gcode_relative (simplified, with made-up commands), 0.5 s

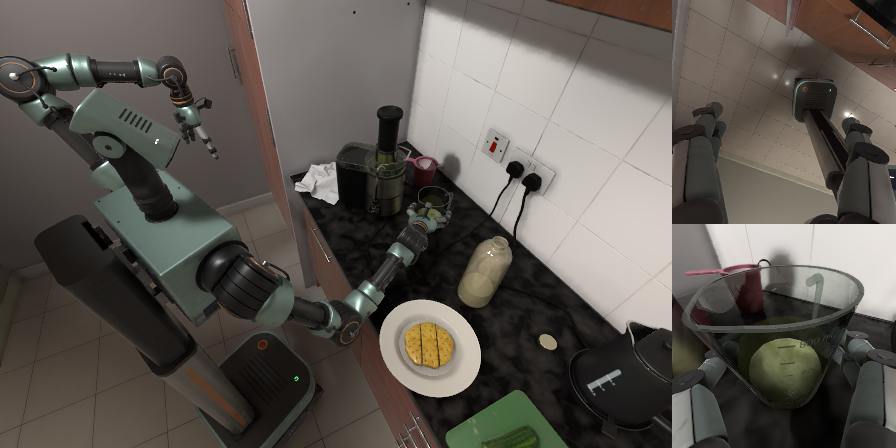R 750 -304 961, 93 21 -32, 22 -98 0, 102, tips 0 -60 145, 12 59 147, -12 59 147. L 314 326 1197, 0 0 -100, 0 -100 0, 126, tips 0 75 145, 12 -74 147, -12 -74 147. Camera -54 -614 1770, 49 47 -73, 66 -75 -4

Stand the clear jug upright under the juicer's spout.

T1 G91 G1 X1.5 Y-1.8 Z-2.5 A0.3 B-3.0 C17.3 S102.0
T2 G91 G1 X0.0 Y-0.4 Z0.1
